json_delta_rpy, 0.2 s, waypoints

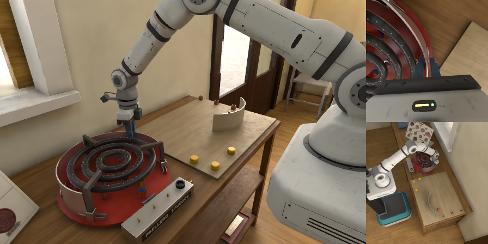R 694 100 90, 0 0 -100, 46 -89 0, 17. Base. Camera 96 593 535, 52 -72 -46, -81 -59 0

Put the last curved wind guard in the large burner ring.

{"arm": {"position": {"x": -0.7, "y": -0.1, "z": 19.6}}}
